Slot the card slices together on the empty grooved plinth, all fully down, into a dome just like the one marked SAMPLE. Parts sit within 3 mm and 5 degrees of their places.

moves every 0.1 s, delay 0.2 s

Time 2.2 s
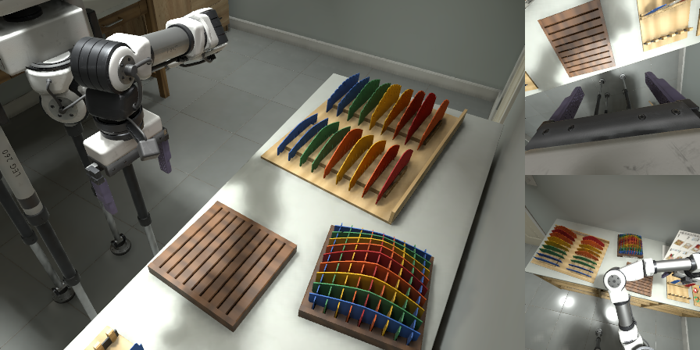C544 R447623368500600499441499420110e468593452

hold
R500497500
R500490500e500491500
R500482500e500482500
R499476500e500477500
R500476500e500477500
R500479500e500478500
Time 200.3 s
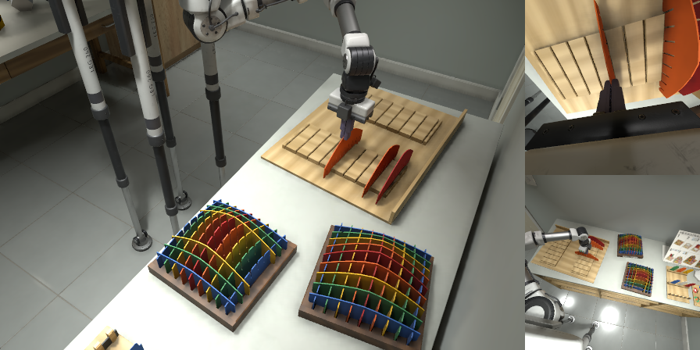C544 R557676471500600499579500439001e542599559

R495467495500502500500
R484468483500508500500
R472473471500515500500
R465480463500518500500
R463484461500519500500
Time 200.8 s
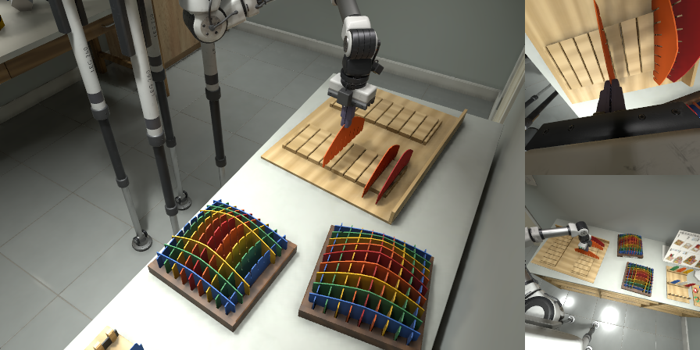C544 R553661466500600499574499433001e542592554

R462486460500519500500
R462486460500520500500
R462487460500520500500
R462487460500519500500
R462486460500519500500
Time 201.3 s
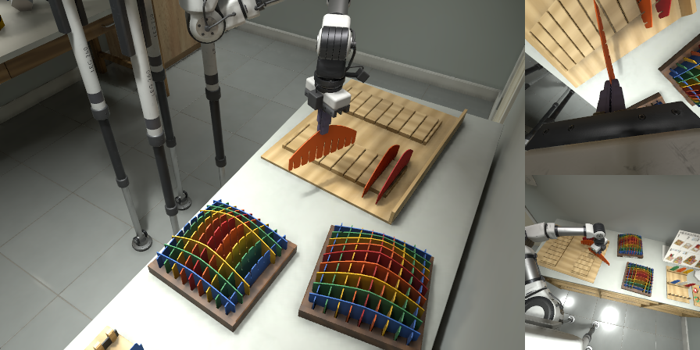C544 R533653445500600500546500411001e544589533

R462486460500519500500
R462487460499520500500
R462487461499520501500
R462486461500519501500
R462486460500519500500
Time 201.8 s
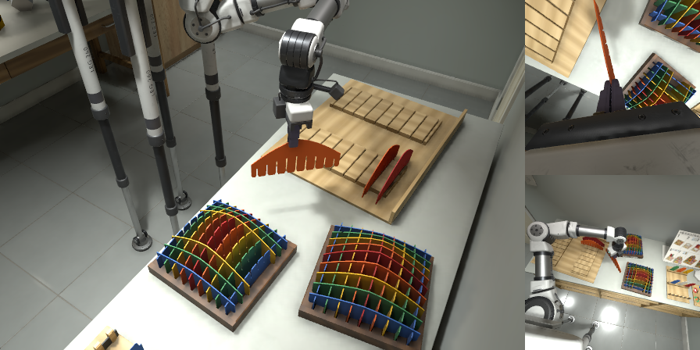C544 R513646424500600499512499401001e540588508

R462486460500519499500
R461487460499519500500
R461487460499520500500
R462487460499520500500
R463487461500519500500
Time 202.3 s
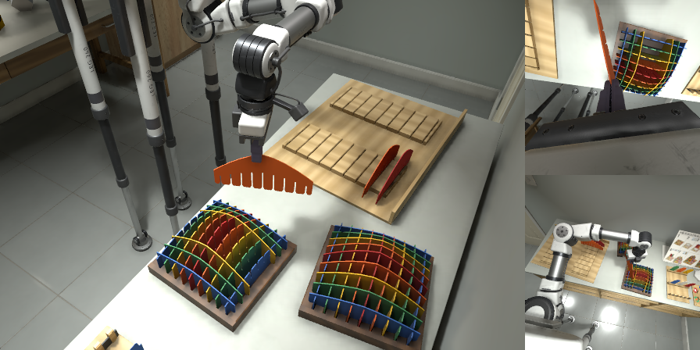C544 R492638403499600499476499403001e529588482

R464489463500518500500
R469494468500515500500
R476500475499512500500
R486506485499508500500
R493508493
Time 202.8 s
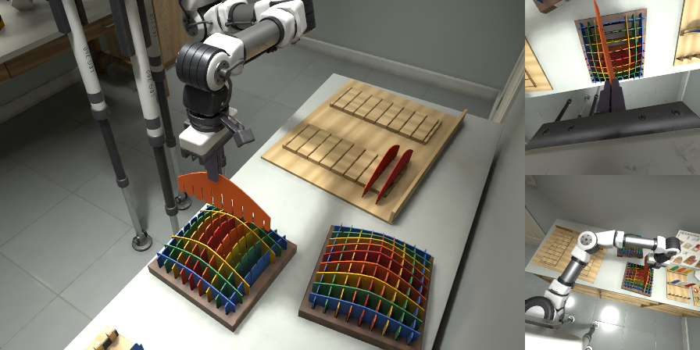C544 R474633384499600500447500415001e512589463

R498506498
R500502499
hold
hold
hold
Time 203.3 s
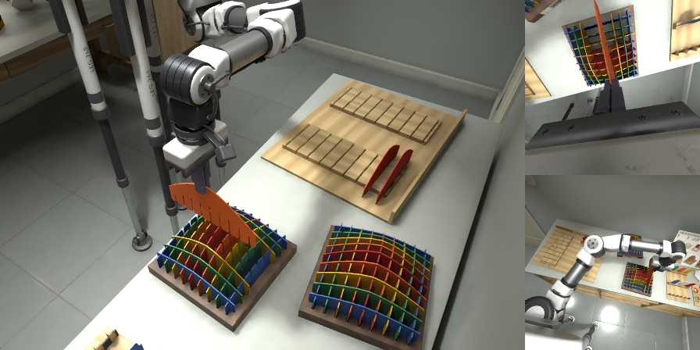C544 R472636380499600499443499418001e510591462

R500506500500501500500
R500512501
R500518500
R501520500
R500518500
R500514500
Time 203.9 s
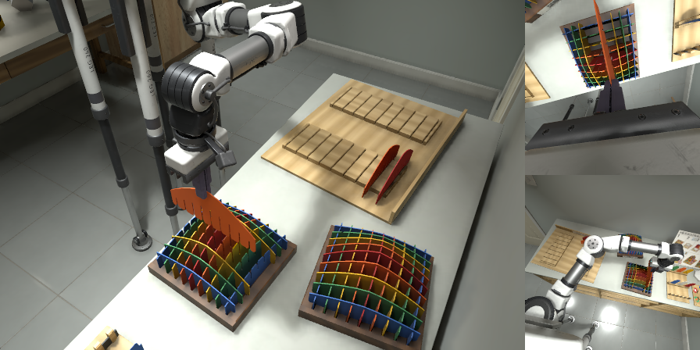C544 R472641380499600499442499418001e512594462

R500512500
R500513500
R500517500
R500520500
R500521500
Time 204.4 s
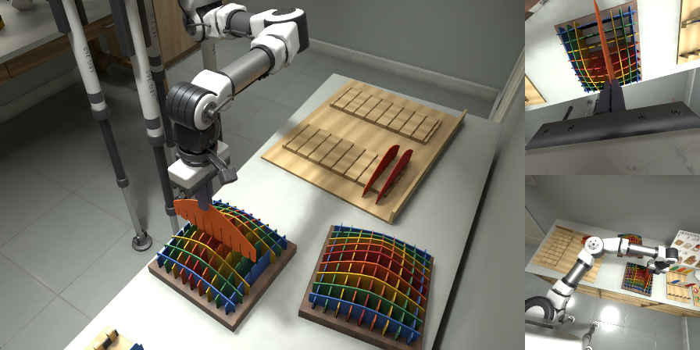C544 R472649380499600499442499418001e513597461

R500521500
R500522500
R500521500
R500519500
R500516500
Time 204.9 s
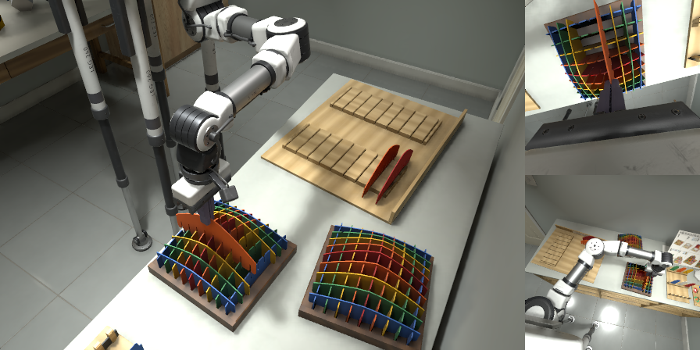C544 R472661380499600499442499418001e514603461

R500512500
R500510500
R500508500
R500506500
R500503500
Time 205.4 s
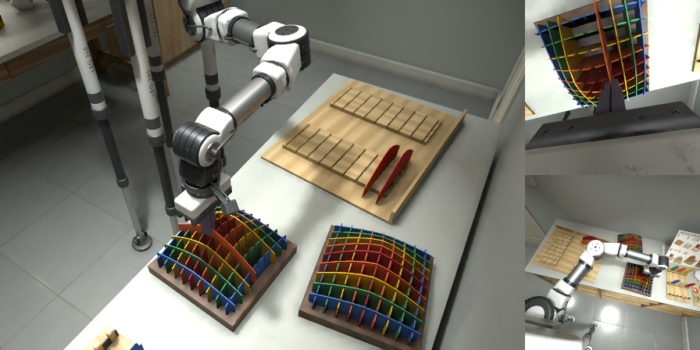C544 R472668380499600499442499418001e515606461

hold
hold
R500502500
R500504500
R500505500
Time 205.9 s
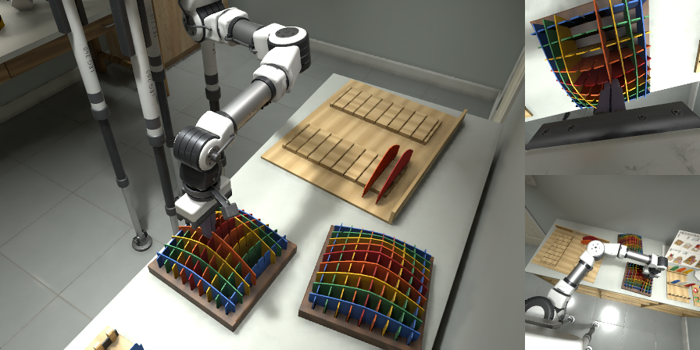C544 R472669380499600499442499418001e515607461

R500504500500500500510
R500502500500500500508
R500501500
hold
hold
